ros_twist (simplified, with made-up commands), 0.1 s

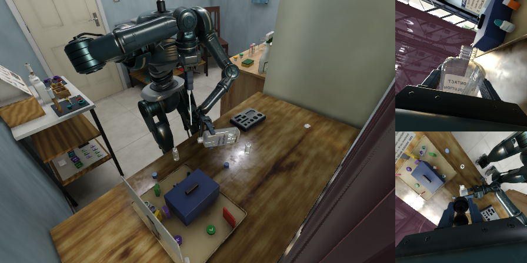R 377 -209 406, -1 -1 -100, -84 54 0, 31. L 429 -143 112, 85 -52 2, -5 -12 -99, 75. Base. Camera 854 -678 744, -53 55 -65, 75 66 -5

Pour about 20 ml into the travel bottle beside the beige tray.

right_twist: {linear: {x: 0.000, y: 0.000, z: 0.000}, angular: {x: 0.00, y: 0.00, z: 0.00}}
right_gripper: {position: 0.026}
left_twist: {linear: {x: 0.108, y: 0.169, z: 0.004}, angular: {x: -0.04, y: 0.04, z: 0.61}}
left_gripper: {position: 0.070}
cmd_vel: {linear: {x: 0.000, y: 0.000}, angular: {z: 0.00}}
